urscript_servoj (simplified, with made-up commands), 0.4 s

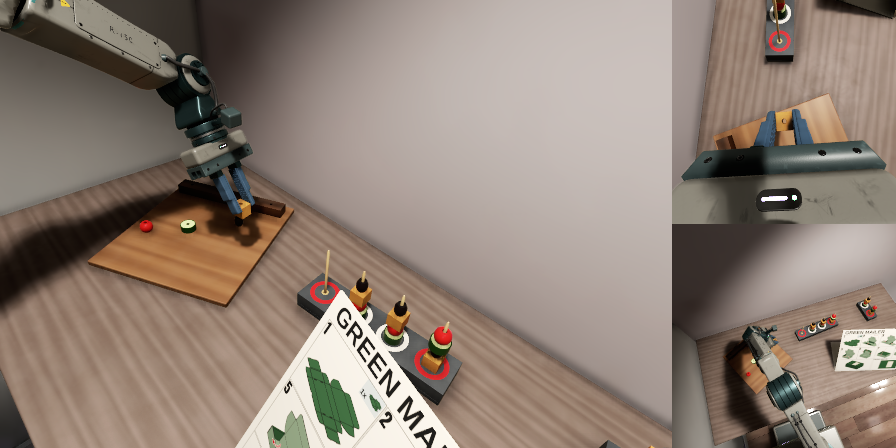R joints -14 47 -3 77 -32 60 -71, 681 17 143, 9 -49 -87, -98 -18 0, 23. Torso joints 585. Base. Camera 363 -480 547, 61 51 -61, 68 -72 8
servoj([-0.2419, 0.8261, -0.0600, 1.3508, -0.5528, 1.0491, -1.2453])
rq_move(202)
set_torso([0.585])
set_base([0.000, 0.000, 0.0000])

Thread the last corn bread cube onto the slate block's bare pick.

servoj([-0.0929, 0.8227, -0.0710, 1.2783, -0.5409, 1.0551, -1.3759])
rq_move(204)
set_base([0.000, 0.000, -0.0002])
